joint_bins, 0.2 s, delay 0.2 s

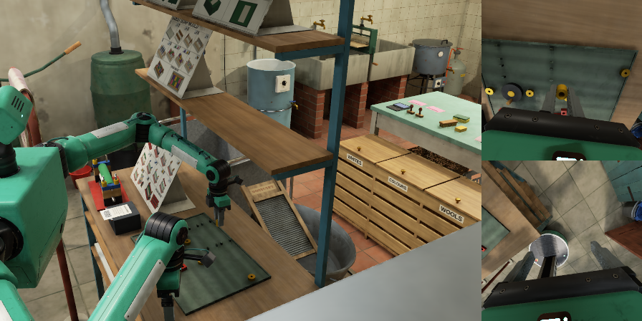R joints 73 53 -53 116 -90 115 -120, 506 -280 1186, 0 0 -100, 0 -100 0, 110. L joints 90 53 -103 94 89 -77 64, 618 335 1009, 0 0 -100, 40 -92 0, 21. Torso joints 745. Base. Camera 621 -1097 1957, 5 90 -44, 100 -5 0

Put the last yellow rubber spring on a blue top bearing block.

128 128 128 128 128 128 128 255 129 153 129 147 125 125 122 0 128 128 128 128
